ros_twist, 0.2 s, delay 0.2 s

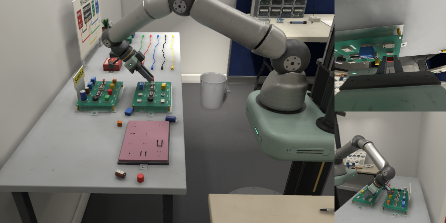R 508 -238 60, -66 -1 -75, 0 -100 1, 18. Base. Camera 409 906 559, 2 -87 -50, -100 -2 0

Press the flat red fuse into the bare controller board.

twist: {linear: {x: 0.000, y: 0.000, z: -0.012}, angular: {x: 0.00, y: 0.00, z: 0.00}}
gripper: {position: 0.000}
cmd_vel: {linear: {x: 0.000, y: 0.000}, angular: {z: 0.00}}
